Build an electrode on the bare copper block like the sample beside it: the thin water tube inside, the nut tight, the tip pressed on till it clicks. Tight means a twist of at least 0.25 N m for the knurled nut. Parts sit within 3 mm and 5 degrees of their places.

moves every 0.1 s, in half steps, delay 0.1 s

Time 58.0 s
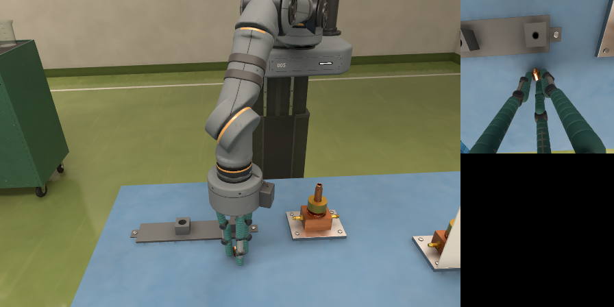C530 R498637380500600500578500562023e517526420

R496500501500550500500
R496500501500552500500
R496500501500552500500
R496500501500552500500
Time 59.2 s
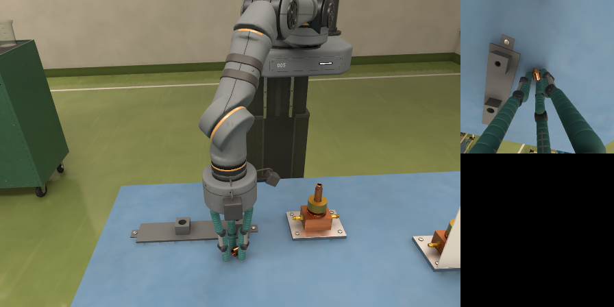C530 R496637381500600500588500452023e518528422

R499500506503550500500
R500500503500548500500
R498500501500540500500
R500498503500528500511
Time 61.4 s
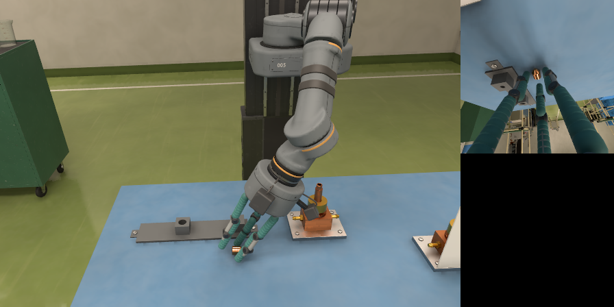C530 R497635382449586498546525415034e549535427

R501500502500502534500
R500502503501500529500
R500504500501500522479
R500506503
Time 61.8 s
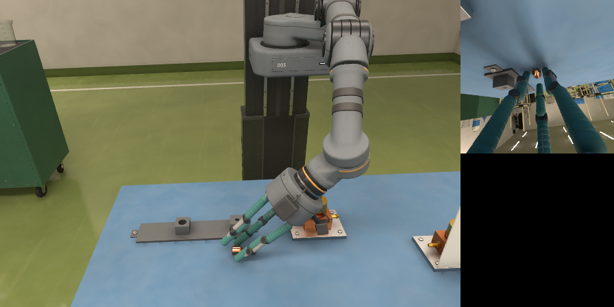C530 R498635382429571498538535414034e559546429

R497508502501500502500
hold
hold
R498480504
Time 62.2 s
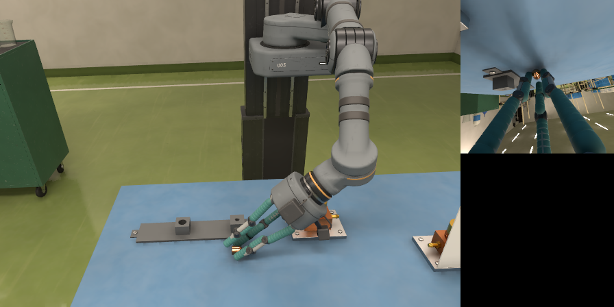C530 R498635382426567498536537414023e561548429

R500452503503498500500
R507424503511486502500
R517410507525474504500
R525404511541458505500
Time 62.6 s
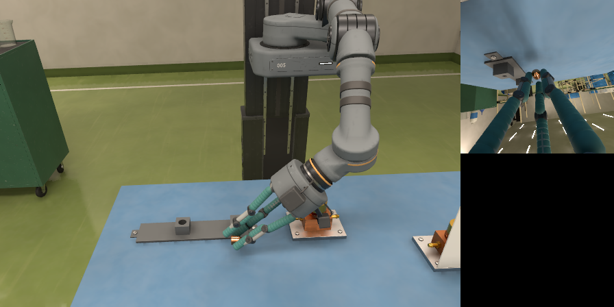C530 R498626383426567497540540418022e562540430

R531406515552444507500
R533404515557438508500
R536402516557438508500
R536404516557438508500
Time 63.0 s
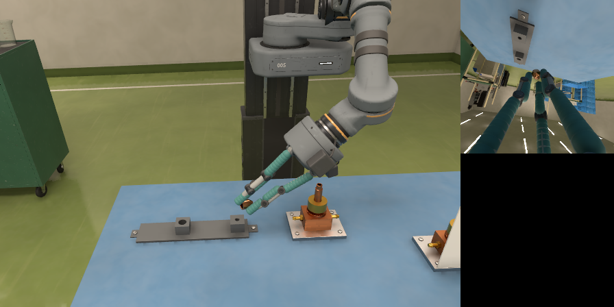C530 R505605385425566490563565458022e567518437

R536406516557438508500
R536408516557438508500
R541412520559438510500
R553426526557438511500
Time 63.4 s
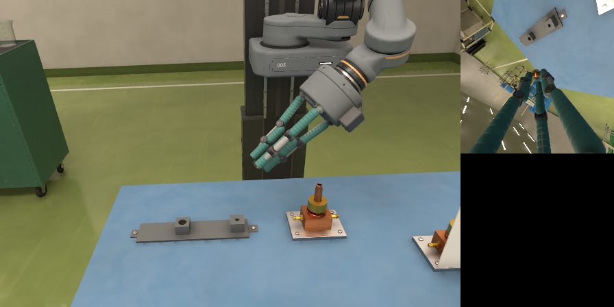C530 R513584389428567483564574520022e571496446

R567440531557438514500
R577452536556436516500
R584464538554436518500
R581484538553436519500
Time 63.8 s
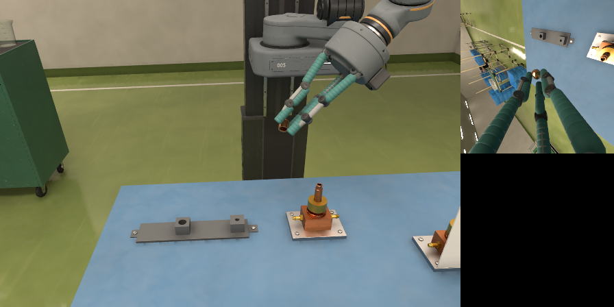C530 R527570396431568477534558574022e577482459

R574506535554436520500
R564536531554436523500
R556562526551438523500
R551580523549436524500e540534484
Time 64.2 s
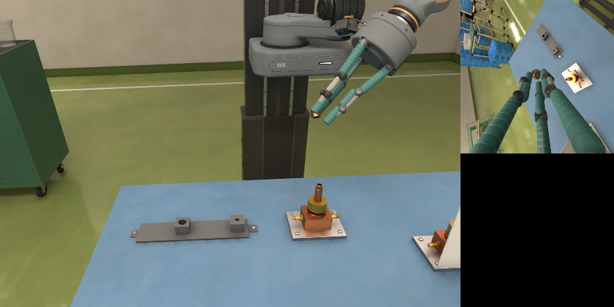C530 R543571404433568471483524596022e585479465

R548586522549436524500e541542478
R548586525548438525500e542546477
R544582520545442522500
R525570511533456515500
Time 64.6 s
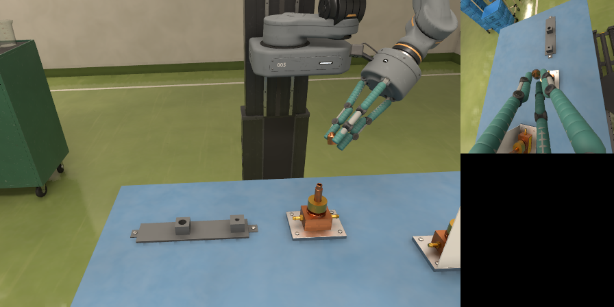C530 R554590409435567464439482577022e595488461

R507554503521472509500
R498532497512486503500
R494514495
R495506496
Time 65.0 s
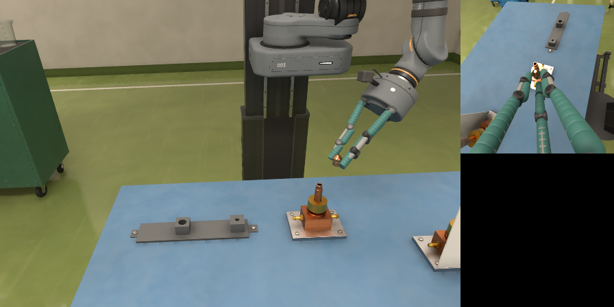C530 R558602410438568462426463556022e598496455

R496502498
hold
hold
hold
R500500500
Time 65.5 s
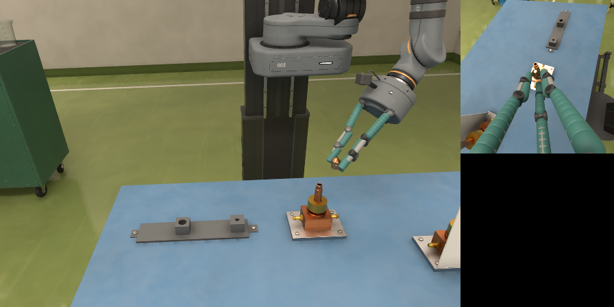C530 R557603409438569462425463556022e597496454

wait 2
R486504491
R470508479498500501500
R460512472
R459514473500500503500
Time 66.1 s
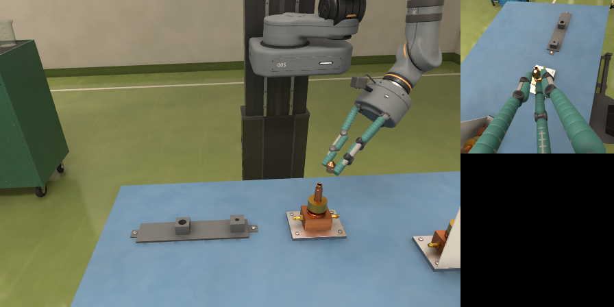C530 R552604406438568462426463556022e595497452

R470516482
R489516491
R498516497
R500514500
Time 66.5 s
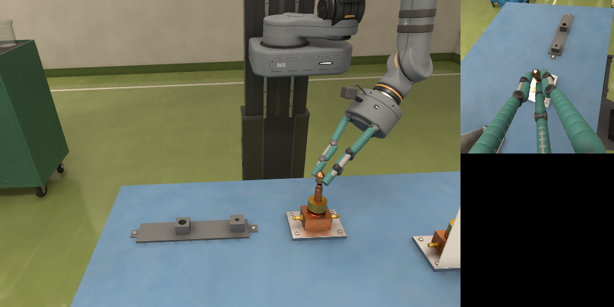C530 R547608403437567462426462556022e591501447

R500514500
R499512498
R499508498
hold
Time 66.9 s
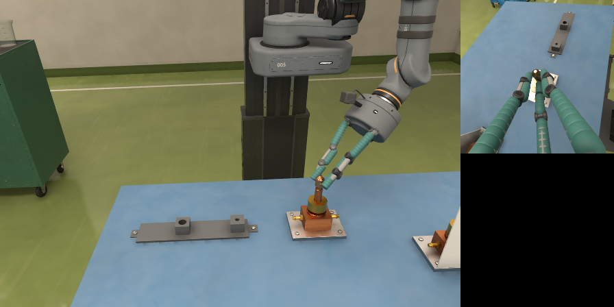C530 R547610403437567462426462556022e591504446

hold
R499512498
R499520498
R499522498
R498524497
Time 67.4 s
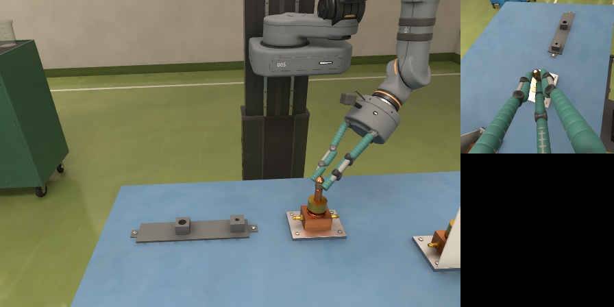C530 R547611403436566461427463557022e592505445

R498524497
hold
hold
R499508498
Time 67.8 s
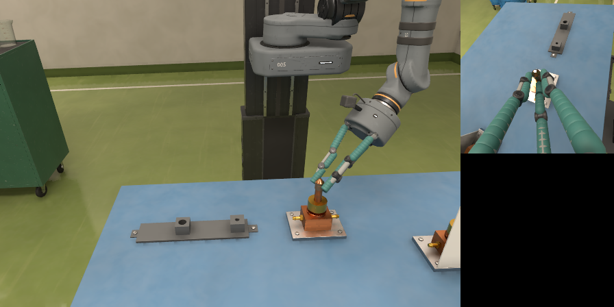C530 R547612403436566461427462557022e592506445

R500500500
R500496500
R500494500
hold
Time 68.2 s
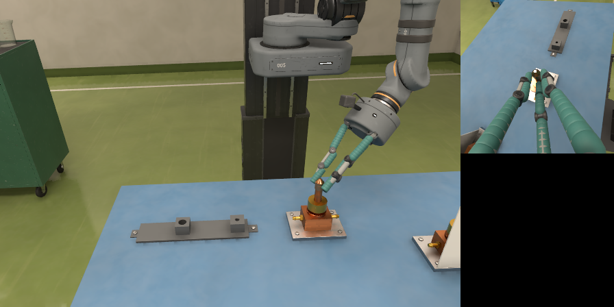C530 R547612403437568462426463556022e591505445

hold
R500496500498500501516
R500500500
R500502500
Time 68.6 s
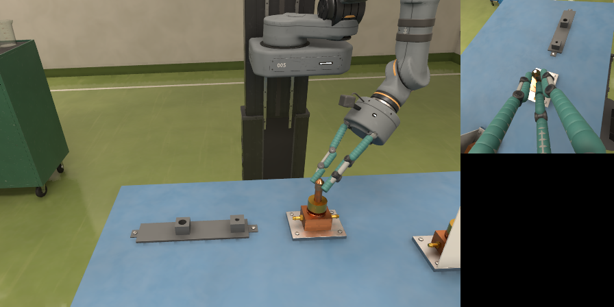C530 R547611402437568462426463556025e591504445

hold
hold
hold
hold
hold
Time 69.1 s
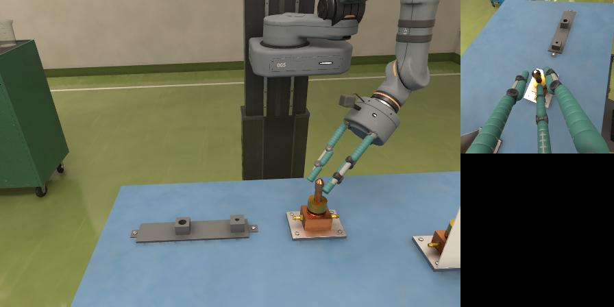C530 R547612402437567462426463556039e591505445

R513484508
R530466518501500502540
R549458531497500507540
R562464539494500509540
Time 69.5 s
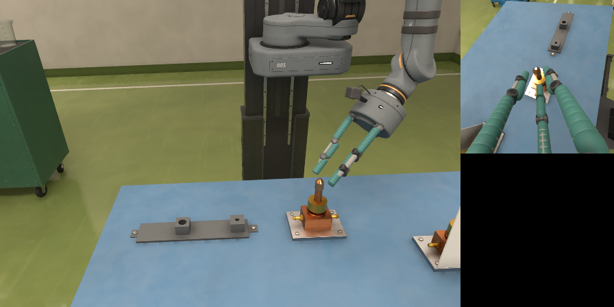C530 R551607405436567461426462556040e594502448

R560478536493500510537
R544492527494500512500
R526500516
R515502507498502504500
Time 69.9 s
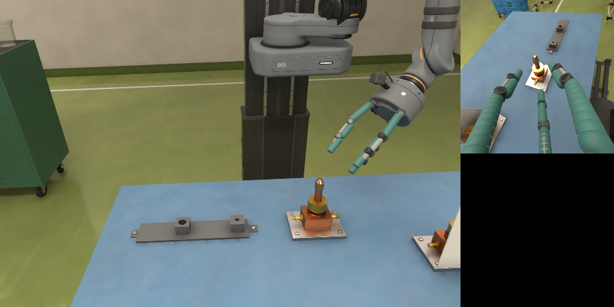C530 R563603412432560458429459558073e606501456

R508502504
hold
hold
hold
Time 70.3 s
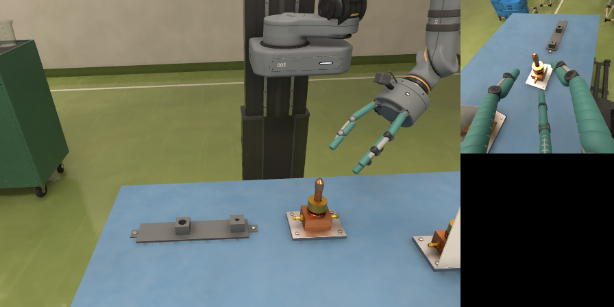C530 R565603413431559458430459558080e609503457

hold
hold
hold
hold
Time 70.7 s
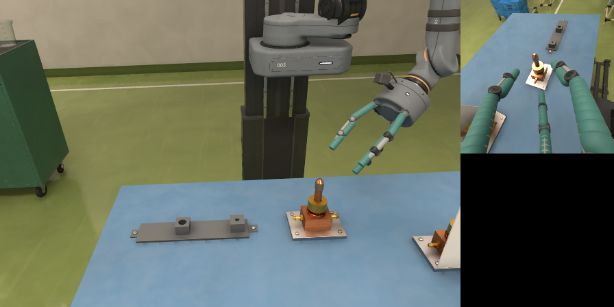C530 R565603413431559458430459558080e609503457

hold
hold
hold
hold
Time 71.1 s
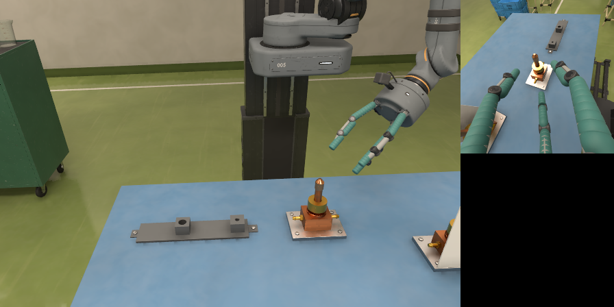C530 R565603413431559458430459558080e609503457

done
